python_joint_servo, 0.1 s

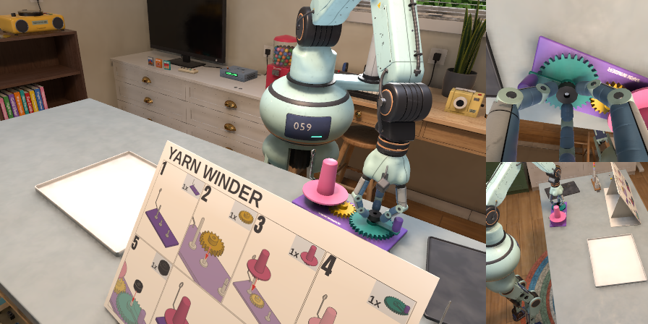R joints -14 48 93 -2 35 153, 528 130 55, 1 0 -100, -75 -66 -1, 28, tips 0 -22 146, 19 11 146, -19 11 146. Torso joints 317. Base. Camera 1210 -110 515, -88 -8 -47, -11 99 4
arm.servo_j([-0.236, 0.832, 1.615, -0.031, 0.610, 2.678])
arm.gripper.move(0.028)
arm.move_thumb(0.000, -0.022, 0.146)
arm.move_index(0.019, 0.011, 0.146)
arm.move_middle(-0.019, 0.011, 0.146)
torso.move(0.317)
base.move(0.000, 0.000, 0.000)

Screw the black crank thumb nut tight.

arm.servo_j([-0.235, 0.824, 1.615, -0.025, 0.618, 2.288])
arm.move_thumb(0.000, -0.022, 0.145)
arm.move_index(0.019, 0.010, 0.146)
arm.move_middle(-0.018, 0.012, 0.146)
